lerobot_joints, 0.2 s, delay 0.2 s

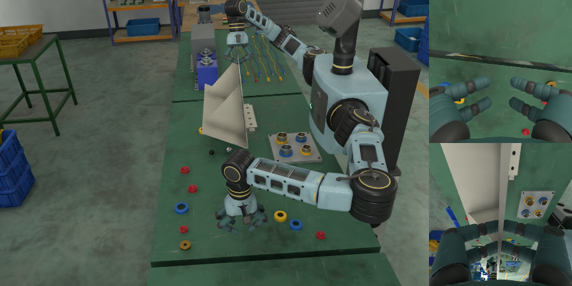R joints 89 77 -51 112 120 -113 -135, 361 -298 309, -1 29 -96, -100 -3 0, 0, tips 19 -5 107, 19 8 107, -19 5 107, -19 -7 107. L joints 108 84 -109 116 -88 89 39, 399 372 106, -1 0 -100, 99 13 -1, 26, tips 19 21 109, 19 -21 109, -19 -21 109, -19 21 109. Torso joints 686. Base. Camera 435 1103 889, 3 -83 -56, -100 1 -6
{"right_j1.pos": 89.1, "right_j2.pos": 77.1, "right_j3.pos": -51.3, "right_j4.pos": 111.7, "right_j5.pos": 120.2, "right_j6.pos": -113.3, "right_j7.pos": -135.2, "right_grip.pos": 0, "right_thumb_x.pos": 18.6, "right_thumb_y.pos": -4.6, "right_thumb_z.pos": 106.8, "right_index_x.pos": 18.6, "right_index_y.pos": 7.8, "right_index_z.pos": 107.3, "right_middle_x.pos": -18.6, "right_middle_y.pos": 5.2, "right_middle_z.pos": 107.2, "right_ring_x.pos": -18.6, "right_ring_y.pos": -7.4, "right_ring_z.pos": 106.7, "left_j1.pos": 108.3, "left_j2.pos": 84.0, "left_j3.pos": -108.5, "left_j4.pos": 115.6, "left_j5.pos": -88.0, "left_j6.pos": 89.5, "left_j7.pos": 38.8, "left_grip.pos": 23, "left_thumb_x.pos": 18.6, "left_thumb_y.pos": 20.8, "left_thumb_z.pos": 108.9, "left_index_x.pos": 18.6, "left_index_y.pos": -21.4, "left_index_z.pos": 109.1, "left_middle_x.pos": -18.6, "left_middle_y.pos": -20.9, "left_middle_z.pos": 108.9, "left_ring_x.pos": -18.6, "left_ring_y.pos": 21.1, "left_ring_z.pos": 109.1, "t1.pos": 685.8, "forward.pos": 0.0, "left.pos": 0.0, "turn_left.pos": 0.0}

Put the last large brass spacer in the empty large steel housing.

{"right_j1.pos": 91.3, "right_j2.pos": 77.3, "right_j3.pos": -53.4, "right_j4.pos": 111.6, "right_j5.pos": 120.7, "right_j6.pos": -113.1, "right_j7.pos": -135.3, "right_grip.pos": 0, "right_thumb_x.pos": 18.5, "right_thumb_y.pos": 5.4, "right_thumb_z.pos": 99.3, "right_index_x.pos": 18.6, "right_index_y.pos": -9.2, "right_index_z.pos": 88.3, "right_middle_x.pos": -18.6, "right_middle_y.pos": -11.8, "right_middle_z.pos": 88.2, "right_ring_x.pos": -18.6, "right_ring_y.pos": 6.6, "right_ring_z.pos": 96.7, "left_j1.pos": 105.2, "left_j2.pos": 62.8, "left_j3.pos": -114.6, "left_j4.pos": 93.3, "left_j5.pos": -83.7, "left_j6.pos": 78.7, "left_j7.pos": 36.6, "left_grip.pos": 23, "left_thumb_x.pos": 18.6, "left_thumb_y.pos": 20.6, "left_thumb_z.pos": 108.9, "left_index_x.pos": 18.6, "left_index_y.pos": -21.4, "left_index_z.pos": 109.2, "left_middle_x.pos": -18.6, "left_middle_y.pos": -20.9, "left_middle_z.pos": 109.0, "left_ring_x.pos": -18.6, "left_ring_y.pos": 21.0, "left_ring_z.pos": 109.2, "t1.pos": 684.6, "forward.pos": -0.1, "left.pos": -0.2, "turn_left.pos": 0.0}
